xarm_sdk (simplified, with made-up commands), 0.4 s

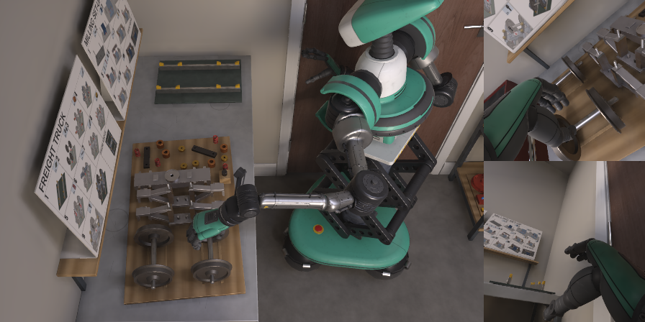R 363 -97 36, 70 69 -15, 29 -9 95, 96, tips 15 -12 123, 21 106 124, 4 106 125, -13 107 122, -28 104 102. L 163 744 149, 0 0 -100, -80 -60 0, 36, tips 14 -21 124, 21 -72 125, 4 -73 126, -12 -73 122, -28 -75 109. Base. Camera -288 1189 1299, 37 -48 -79, -80 -60 -1
right.set_servo_cartesian([362.7, -96.9, 35.6, 98.8, -15.3, 132.3])
right.set_gripper_position(850)
right.move_thumb(14.9, -12.1, 123.0)
right.move_index(21.1, 105.7, 124.2)
right.move_middle(4.0, 106.4, 125.3)
right.move_ring(-12.5, 106.7, 121.6)
right.move_little(-28.1, 104.4, 102.2)
left.set_servo_cartesian([162.8, 744.5, 149.5, -179.9, 0.0, -53.2])
left.set_gripper_position(322)
left.move_thumb(14.4, -21.3, 124.2)
left.move_index(20.9, -72.4, 125.0)
left.move_middle(3.9, -72.8, 125.6)
left.move_ring(-12.4, -73.1, 121.7)
left.move_little(-27.6, -74.6, 109.2)
base.move(0.0, 0.0, 0.0)

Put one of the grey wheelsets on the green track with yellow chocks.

right.set_servo_cartesian([362.9, -97.1, 35.6, 98.8, -15.3, 132.3])
right.move_thumb(14.9, -12.0, 123.1)
right.move_index(21.1, 105.6, 124.3)
right.move_middle(3.9, 106.3, 125.3)
right.move_ring(-12.6, 106.7, 121.6)
right.move_little(-28.1, 104.3, 102.2)
left.set_servo_cartesian([163.3, 744.7, 137.9, -179.9, 0.2, -53.2])
left.move_thumb(14.5, -21.0, 124.3)
left.move_index(20.9, -72.0, 124.9)
left.move_middle(3.9, -73.1, 125.1)
left.move_ring(-12.4, -73.0, 121.7)
left.move_little(-27.6, -74.5, 109.2)
base.move(0.0, -0.1, 0.0)
